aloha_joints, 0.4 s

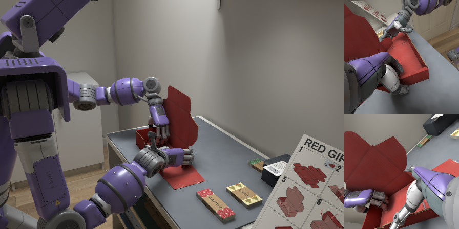R joints 27 22 -11 115 46 -41 67, 513 -68 880, 26 93 -27, 92 -32 -21, 96, tips 13 -36 106, 22 130 107, 4 131 108, -13 131 104. L joints 78 24 -41 76 76 -91 -48, 526 85 847, -15 7 -99, -8 99 9, 42, tips 15 -19 124, 21 -76 126, 4 -76 125, -12 -76 122. Torso joints 407. Base. Camera 40 -938 1411, 45 81 -37, 88 -48 2
[1.353, 0.412, -0.715, 1.327, 1.329, -1.581, -0.843, 0.44, 0.015, -0.019, 0.124, 0.021, -0.076, 0.126, 0.004, -0.076, 0.125, -0.012, -0.076, 0.122, 0.472, 0.385, -0.200, 2.006, 0.795, -0.713, 1.173, 1.00, 0.013, -0.036, 0.106, 0.022, 0.130, 0.107, 0.004, 0.131, 0.108, -0.013, 0.131, 0.104, 0.407, 0.000, 0.000, 0.000]

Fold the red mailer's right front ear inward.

[1.360, 0.392, -0.721, 1.269, 1.334, -1.582, -0.866, 0.44, 0.015, -0.019, 0.124, 0.021, -0.075, 0.126, 0.004, -0.075, 0.125, -0.012, -0.075, 0.122, 0.576, 0.544, -0.171, 1.887, 1.105, -0.767, 1.069, 1.00, 0.004, -0.034, 0.107, 0.021, 0.130, 0.107, 0.004, 0.130, 0.108, -0.012, 0.131, 0.104, 0.407, 0.000, 0.000, 0.000]
